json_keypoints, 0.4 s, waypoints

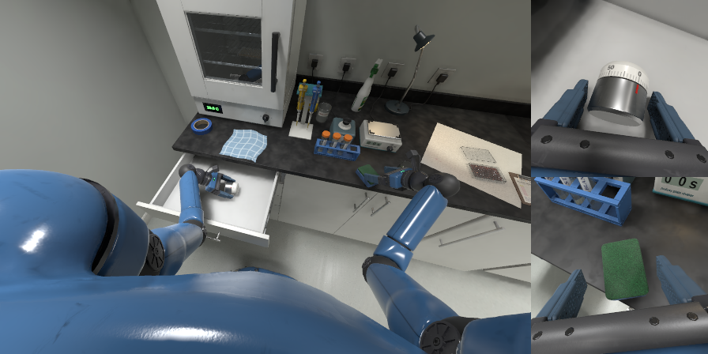R 628 -331 968, 59 41 -69, 57 -82 0, 94. L 499 301 786, 17 -76 -63, -97 -23 0, 81. Camera 99 18 1574, 54 14 -83, 25 -97 0
{"right": {"points": [556.5, -380.4, 1050.9, 595.2, -284.1, 968.0, 660.3, -377.7, 967.9]}, "left": {"points": [477.9, 392.3, 861.3, 449.7, 289.9, 785.9, 548.0, 312.7, 785.8]}}

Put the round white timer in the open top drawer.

{"right": {"points": [556.6, -380.8, 1050.8, 595.2, -284.4, 968.0, 660.3, -378.0, 967.8]}, "left": {"points": [488.7, 353.3, 891.6, 445.5, 289.1, 784.7, 553.4, 311.1, 784.6]}}
